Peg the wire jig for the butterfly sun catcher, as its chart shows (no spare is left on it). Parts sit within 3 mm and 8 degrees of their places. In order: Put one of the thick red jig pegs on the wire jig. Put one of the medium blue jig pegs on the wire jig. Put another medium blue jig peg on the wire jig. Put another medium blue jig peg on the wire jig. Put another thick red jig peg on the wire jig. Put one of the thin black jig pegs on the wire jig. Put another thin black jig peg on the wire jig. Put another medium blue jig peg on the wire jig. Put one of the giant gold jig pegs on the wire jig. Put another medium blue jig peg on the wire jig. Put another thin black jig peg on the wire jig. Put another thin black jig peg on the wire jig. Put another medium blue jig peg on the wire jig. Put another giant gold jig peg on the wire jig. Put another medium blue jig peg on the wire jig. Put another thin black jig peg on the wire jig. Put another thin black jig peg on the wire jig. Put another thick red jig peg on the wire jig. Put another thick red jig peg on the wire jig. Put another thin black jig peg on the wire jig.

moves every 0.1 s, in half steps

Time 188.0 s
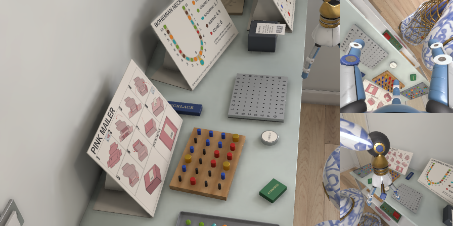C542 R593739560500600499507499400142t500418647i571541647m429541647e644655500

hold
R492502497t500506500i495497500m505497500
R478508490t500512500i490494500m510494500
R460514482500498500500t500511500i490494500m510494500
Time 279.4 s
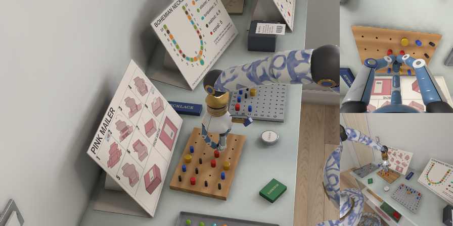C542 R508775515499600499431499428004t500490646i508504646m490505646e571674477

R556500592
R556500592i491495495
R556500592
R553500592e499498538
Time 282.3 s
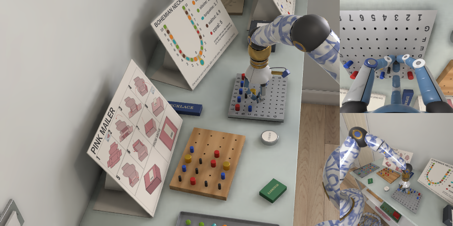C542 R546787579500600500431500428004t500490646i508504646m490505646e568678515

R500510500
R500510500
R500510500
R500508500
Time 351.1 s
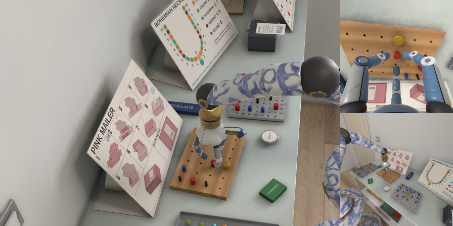C542 R502783508501600500431501428035t500475646i522513647m478513647e565681474

R500504500
hold
hold
hold
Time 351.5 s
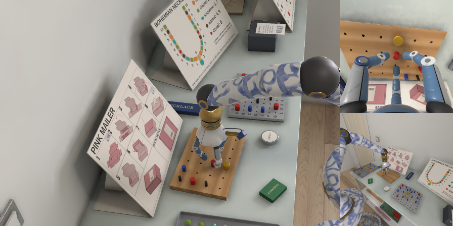C542 R502784508500600500431500428035t500475646i522513647m478513647e564681474

R500512500t500504500i495497500m504498500
R500524500
R500522500t500504500i495497500m504498500
R501514501t500504500i495497500m504498500
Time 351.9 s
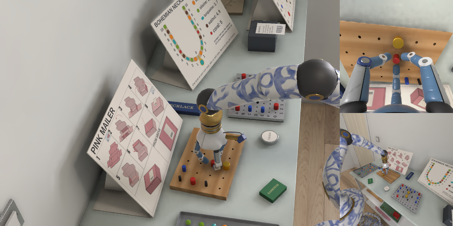C542 R502788508501600500431500428026t500479646i517510647m482511647e563682474

Rt500504500i495497500m504498500
Rt500504500i495497499m504497500
Rt500504500i495497499m504497500
Rt500504500i495497500m504497500
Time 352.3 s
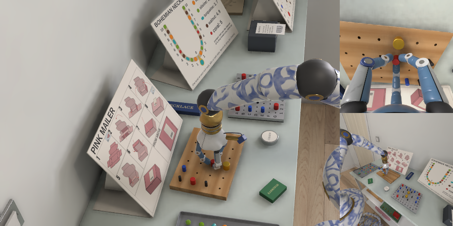C542 R502788508500600500431500428015t500484646i512507647m486508647e563682474

Rt500504500i498499500m502499500
R500498500t500501499i497498498m503498498
R500488500t500505497i492495495m509495495
R500474500t500509495i487492492m514492492
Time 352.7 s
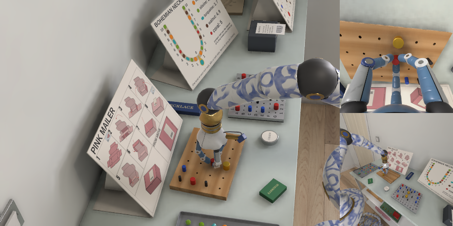C542 R502786508500600500431500428013t500485646i511506646m487507646e563682474

R501458501t500510495i486493492m514493492
R505450509
R521452529
R538462552e524474518
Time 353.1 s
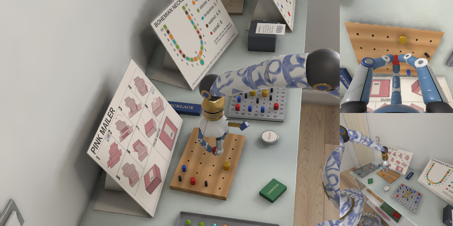C542 R505776513500600500431500428012t500485646i511506646m487507646e568677476

R551478572e521476527
R559492581e515480535
R560498586e513482539
R560500586e512486540
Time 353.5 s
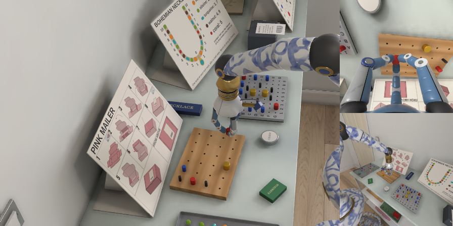C542 R518774531500600500431500428012t500485646i511506646m487507646e572672483

R562500584e509488540
R562500584e506490540
R560500586e505494541
R560500586e505498544
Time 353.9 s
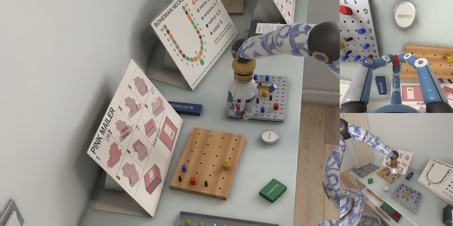C542 R531775550500600500431500428012t500485646i511506646m487507646e574670493

R560498586e503500545
R562498584
R561500583
R559500584
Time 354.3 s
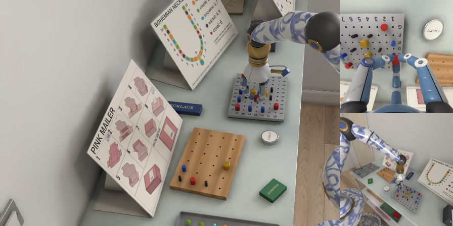C542 R544774568500600500431499428012t500485646i511506646m487507646e575670503

R560500586
R562500584
R560498586501500499500e497518554
R559500584
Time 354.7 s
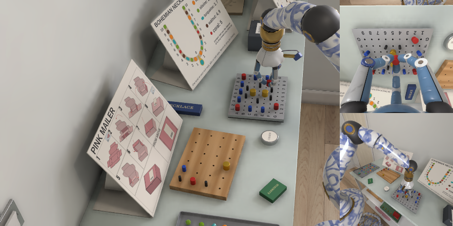C542 R558774587500600499431500428012t500485646i511506646m487507646e575673516

R555508577
R550514568
R537524550
R525534534
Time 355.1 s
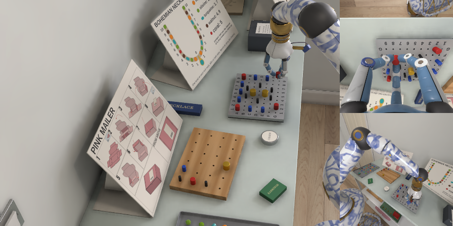C542 R567779601500600499431499428012t500485646i511506646m487507646e576678528

R513536518
R503530506
R500520500
R499512499
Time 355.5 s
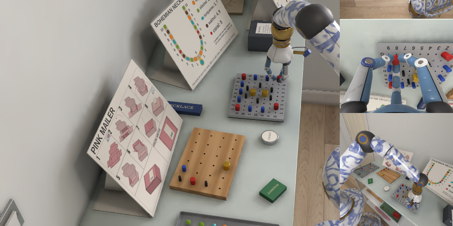C542 R568785602500600500431500428012t500485646i511506646m487507646e575681532

R500506500
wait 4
Ri486493492
Rm512493494
hold
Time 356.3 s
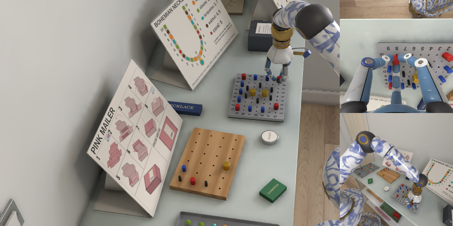C542 R568785602500600500431500428012t500485646i511506646m487507646e575681532

hold
hold
R500502497
R500504497
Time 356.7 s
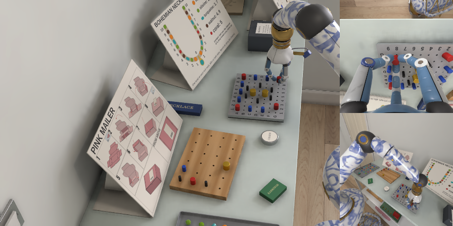C542 R568786602500600500431500428012t500485646i511506646m487507646e575681532

R500506497
R500510500
R500510500e490510501
R500510500e492510500
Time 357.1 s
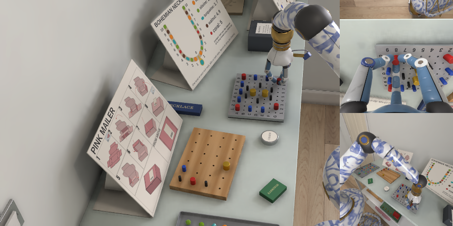C542 R568788602500600500431500428012t500485646i511506646m487507646e574682532

R499510499e497506503
R500508500
hold
hold
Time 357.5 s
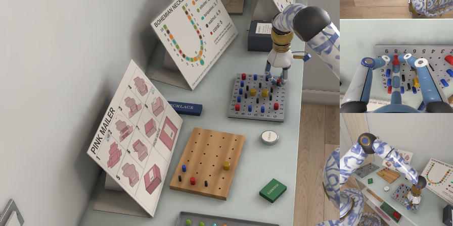C542 R568789602500600500431500428012t500485646i511506646m487507646e573683532

R500500500t500505498i493496496m507496497
Rt500500501i499500500m501500500
Rt500499500i501500500m499500500
R500500500t500498500i501501500m499501500
Rt500498499i502501499m498501499
R500498500t500497499m498501499
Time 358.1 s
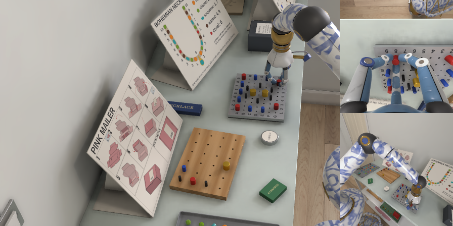C542 R568789602500600500431500428016t500483646i513507646m485508647e574683532

R500492500t500495500i506504500m496503500
R500482500t500497501
R499466499
R493456493
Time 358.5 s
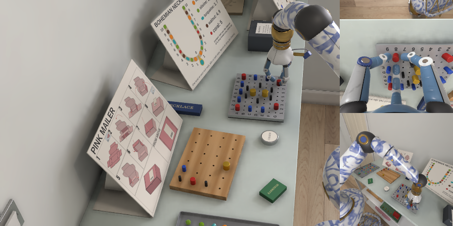C542 R568785602500600500431500428026t500479646i518510646m482510647e575681531

R476458473
R456466451
R440480433
R433494423e482486441
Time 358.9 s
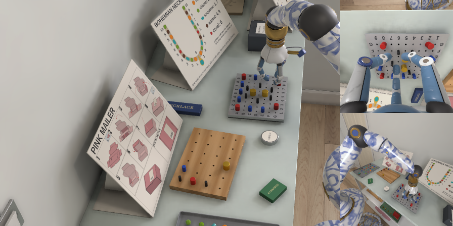C542 R559777592500600501431500428027t500479647i519511646m481511647e575675521

R431500420
R429500421t500499500
R431500422
R429500421
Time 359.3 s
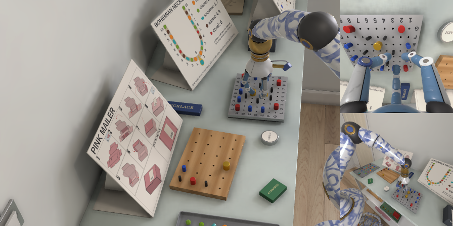C542 R544777574500600501431501428027t500478647i519511646m481511647e571673509

R429500421
R431500420499500501500e489504451
R432500421e486508451
R431500422
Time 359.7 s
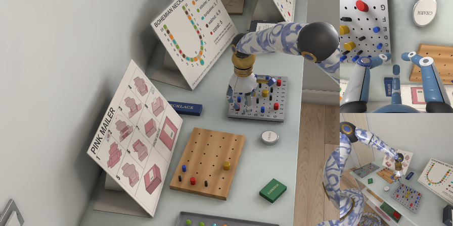C542 R529777556500600500431500428027t500478647i519511646m481511647e569674498

R429500421
R429498421
R431498422
R431500422
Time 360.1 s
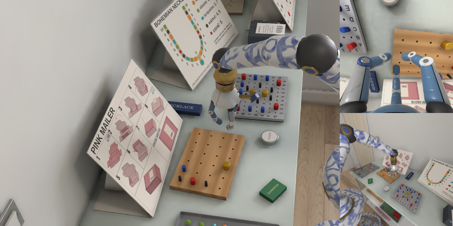C542 R514777539501600500431501428027t500478647i519511646m481511647e566677489

R431500420
R431500420e479526462
R429500421e478530463
R429500421e479532468
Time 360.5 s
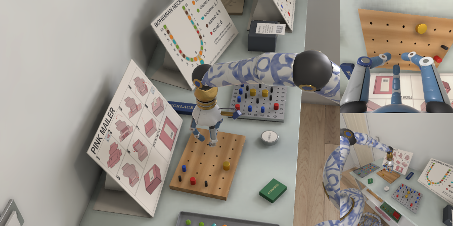C542 R498777521501600500431501428028t500478647i519511646m481511647e561682481

R431498422500500503500e479534473
R432500424e477536477
R435504427e474540480
R440510433
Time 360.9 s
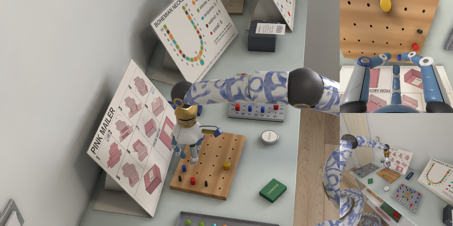C542 R483778504501600500431501428028t500478647i519511646m481511647e556691475

R453518448
R468524464
R483524481
R495520494
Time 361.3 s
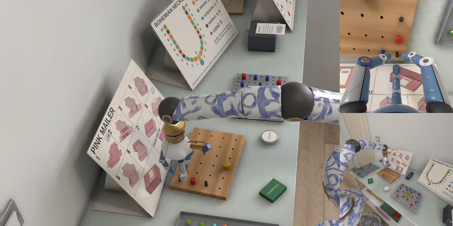C542 R476782495501600500431501428028t500478647i519511646m481511647e552699474

R500510500
hold
hold
hold
hold
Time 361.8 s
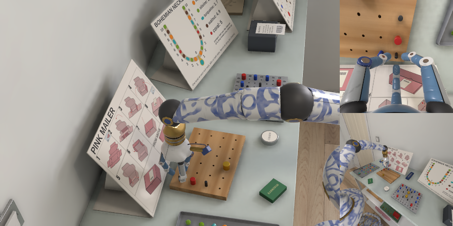C542 R476784495500600500431500428028t500478647i519511646m481511647e552699474

R499514501t500505500i496498500m505497500
R499528501
R499526501t500505500i496497500
R500514500t500505500i496497500m505497500
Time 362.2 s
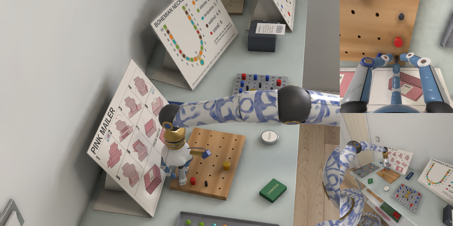C542 R476788495500600500431500428018t500483647i515509647m486508647e550701474

Rt500505500i496497500m505497500
Rt500505500i496498500m505497500
Rt500505500i495498500m505497500
Rt500505500i495498500m505497500
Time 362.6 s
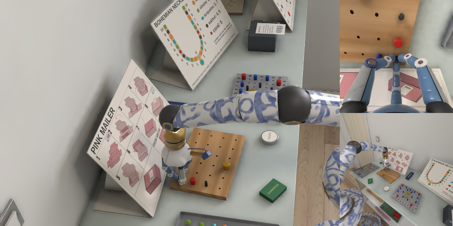C542 R476789495500600500431500428007t500489647i511506647m491505648e550701474

Rt500502499i499499499m502499499
Rt500504497i494496496m507496495
R500488500t500508495i489493493m512493492
R501474501t500511494i486492491m514492490
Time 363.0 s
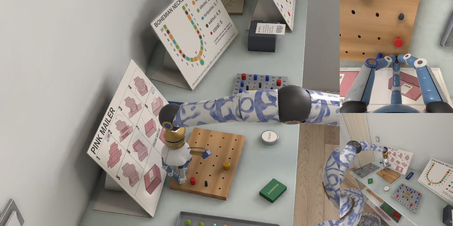C542 R476787495500600500431500428004t500490646i510505646m492504646e551700474

R504458502m513493492
R507448505
R524450524i487493492e520466501
R545460548500502500500e527456503
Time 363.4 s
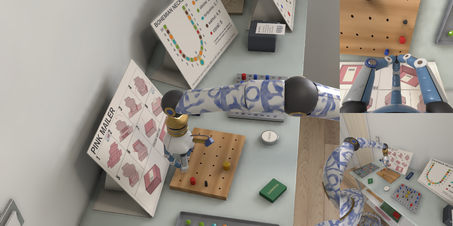C542 R479777499500600500431500428004t500490646i510505646m493504646e554694474

R563478564500506500500
R572492572499508499500
R575498575500508497500
R575500575500508497500
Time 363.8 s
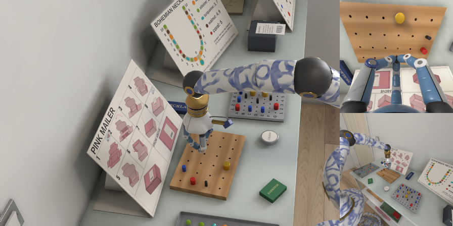C542 R495775515499600499427499432004t500490646i510505646m493504646e561683478

R575500575501510499500
R575500575501512499500e520472520
R574500574500512497500e517478522
R572500575500512497500e517480528
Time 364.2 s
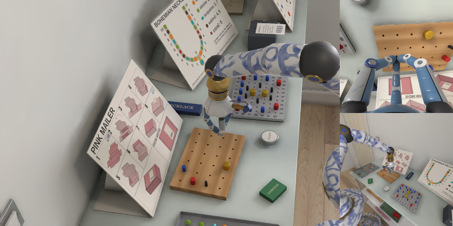C542 R511775531500600500421499439004t500490646i510505646m493504646e566677483

R575500575501512499500e517482531
R575500575500512500500e515482532
R574500574499512499500e514486533
R572500575500512497500
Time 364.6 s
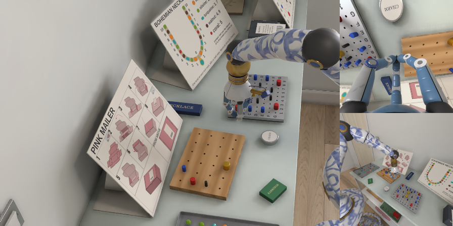C542 R527775548500600499416499446004t500490646i510505646m493504646e570673490

R574500574501510499500
R575500575501510499500
R575500575501510499500
R572498575501510499500e505500541
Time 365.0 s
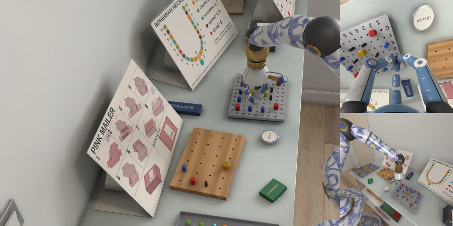C542 R543775565500600500412500453004t500490646i510505646m493504646e573671500

R574498574501508499500e503504543
R572502572500506500500e504506547
R568508568
R559514560501500499500
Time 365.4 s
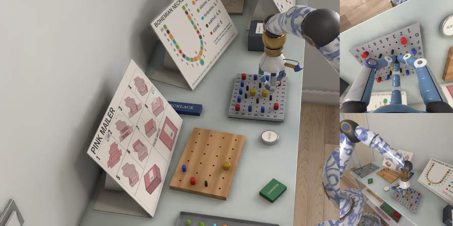C542 R559776580499600499410499456004t500490646i510505646m493504646e574672510

R544524546
R531532531
R516534515
R504530504
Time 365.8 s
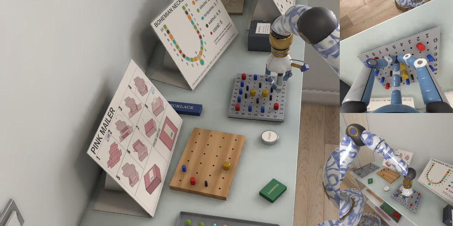C542 R564783586500600500410500456004t500490646i510505646m493504646e573675518

R500520500
R499512499
R500506500
hold
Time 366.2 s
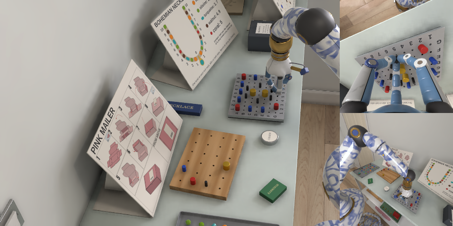C542 R564786586500600500410500456004t500490646i510505646m493504646e572676519

hold
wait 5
R499500501
R499504501
R500508500
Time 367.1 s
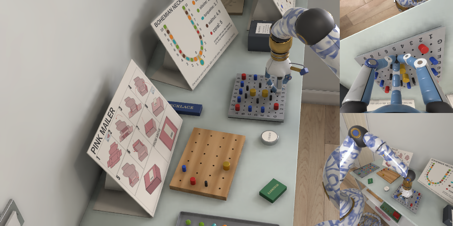C542 R564786586500600500410500456004t500490646i510505646m493504646e572677520

R500510500
R500510500
R500510500
R500510500
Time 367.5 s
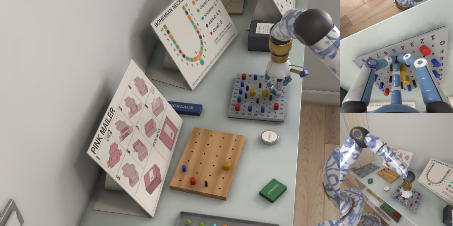C542 R564789586500600500410500456004t500490646i510505646m493504646e572677521

R500508500
Rm511493493
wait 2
Rt500505498i493496497m506497497
R500500500t500501500i499500500m501500500
Rt500499500i501500500m499500500
Rt500498500i501501500m499501500
Rt500498499i502501499m498501499
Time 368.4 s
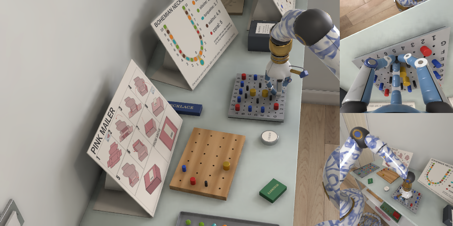C542 R564789586500600500410500456007t500489646i511506647m491505647e571678521

R500498500t500497499i502501499m498501499
R500490500t500492500i508504500m491505500
R500482500t500490501i508505501m490506501
R500472500e502492487
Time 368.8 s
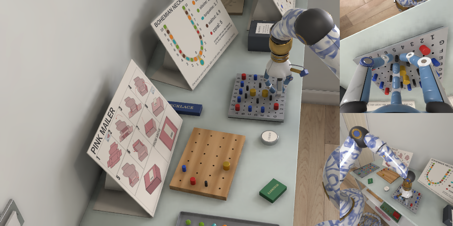C542 R564787586500600500410500456022t500481646i517509646m484509646e572677520

R500460500t500495500
R501444499t500498500
R509430498
R520424495
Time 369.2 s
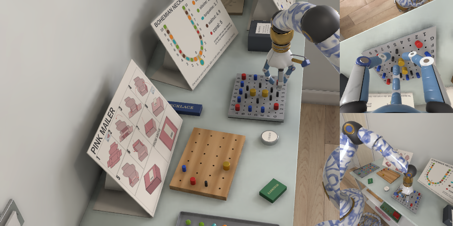C542 R565775586500600500410500456030t500477647i520512647m480511647e576672516

R533424492
R546428488e541466474
R552436486
R547448487
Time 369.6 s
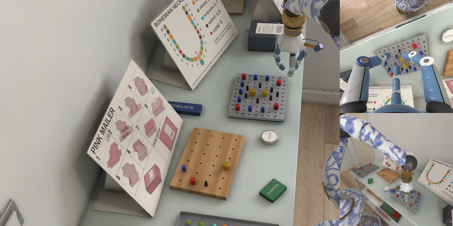C542 R574759584499600501410500456031t500477647i520512647m480511647e586664510

R540460491
R529472493
R520482495
R511490498
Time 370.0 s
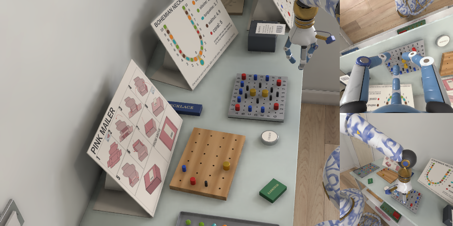C542 R581752582500600501410500456031t500477647i520512647m480511647e593660507

hold
hold
hold
hold
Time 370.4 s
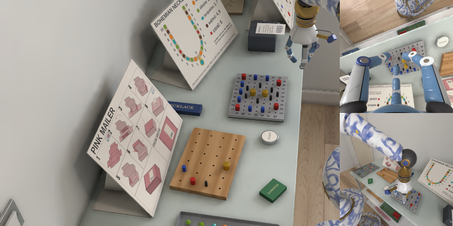C542 R581752582500600500410500456031t500477647i520512647m480511647e593660507

hold
hold
hold
hold
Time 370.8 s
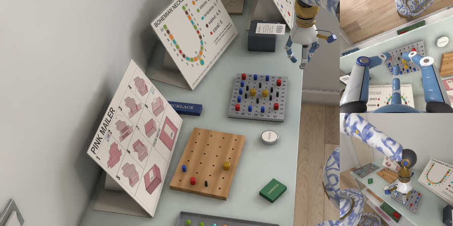C542 R581752582500600500410500456031t500477647i520512647m480511647e593660507

hold
hold
hold
hold
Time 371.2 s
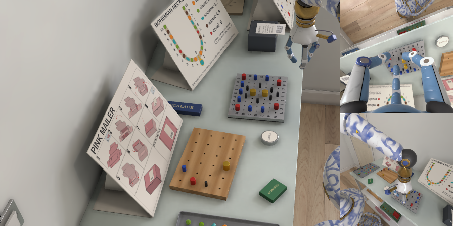C542 R581752582500600500410500456031t500477647i520512647m480511647e593660507

done
